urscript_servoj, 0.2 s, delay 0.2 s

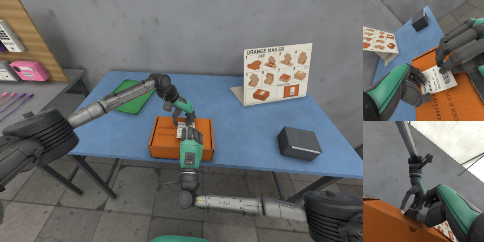R joints 40 21 -96 91 -71 -88 116, 466 21 123, 94 7 -35, 35 -6 94, 25, tips 15 25 125, 21 65 125, 3 64 125, -12 65 122, -28 68 109. L joints 66 23 -70 67 81 -65 -39, 549 41 100, -3 14 -99, -25 96 14, 31, tips 15 -24 124, 21 -70 125, 4 -70 125, -13 -71 121, -27 -72 109. Torso joints 328. Base. Head 5 44. Camera 100 7 586, 69 6 -72, 8 -100 0
servoj([0.7031, 0.3629, -1.6832, 1.5873, -1.2354, -1.5375, 2.0199]) # right
rq_move(189) # right
set_thumb([0.015, 0.025, 0.125]) # right
set_index([0.021, 0.065, 0.125]) # right
set_middle([0.003, 0.064, 0.125]) # right
set_ring([-0.012, 0.065, 0.122]) # right
set_little([-0.028, 0.068, 0.109]) # right
servoj([1.1468, 0.3989, -1.2227, 1.1715, 1.4204, -1.1271, -0.6852]) # left
rq_move(172) # left
set_thumb([0.015, -0.024, 0.124]) # left
set_index([0.021, -0.070, 0.125]) # left
set_middle([0.004, -0.070, 0.125]) # left
set_ring([-0.013, -0.071, 0.121]) # left
set_little([-0.027, -0.072, 0.109]) # left
set_torso([0.328])
set_base([0.000, 0.000, 0.0000])
set_head([0.0788, 0.7625])

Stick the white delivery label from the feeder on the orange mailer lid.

servoj([0.7009, 0.3627, -1.6837, 1.5864, -1.2368, -1.5385, 2.0214]) # right
rq_move(197) # right
set_thumb([0.016, 0.028, 0.125]) # right
set_index([0.021, 0.064, 0.126]) # right
set_middle([0.004, 0.064, 0.125]) # right
set_ring([-0.012, 0.066, 0.122]) # right
servoj([1.1435, 0.3864, -1.2314, 1.1490, 1.4159, -1.1267, -0.6913]) # left
rq_move(149) # left
set_thumb([0.015, -0.024, 0.125]) # left
set_index([0.021, -0.081, 0.126]) # left
set_middle([0.004, -0.075, 0.127]) # left
set_little([-0.027, -0.073, 0.109]) # left
